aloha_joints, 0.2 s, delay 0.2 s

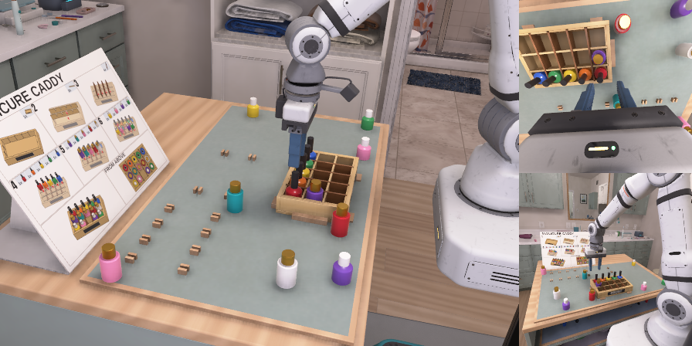R joints -20 14 117 0 49 21, 469 152 140, 0 0 -100, 1 100 0, 42. Torso joints 522. Base. Camera 336 1026 601, 20 -84 -50, -97 -25 4
[-0.354, 0.240, 2.047, 0.003, 0.850, 0.361, 0.38, 0.522, 0.000, 0.000, 0.000]

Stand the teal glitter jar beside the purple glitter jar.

[-0.341, 0.451, 1.780, 0.003, 0.908, 0.347, 0.38, 0.522, 0.000, 0.000, 0.000]
